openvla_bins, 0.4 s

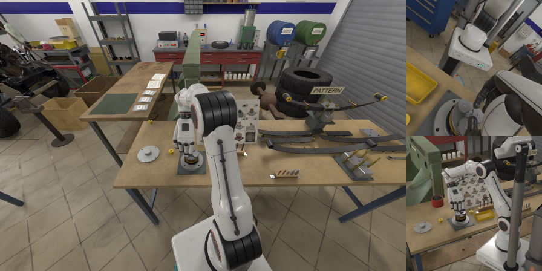R -71 88 797, 0 72 69, 1 69 -72, 9, tips 24 45 155, 25 88 157, 9 62 105, -14 57 94, -30 56 84. Base. Camera 720, 0 -73 -69

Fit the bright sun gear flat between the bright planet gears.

128 132 134 128 128 128 8 128 129 127 128 126 127 128 128 128 128 128 128 128 128 128 128 128 128
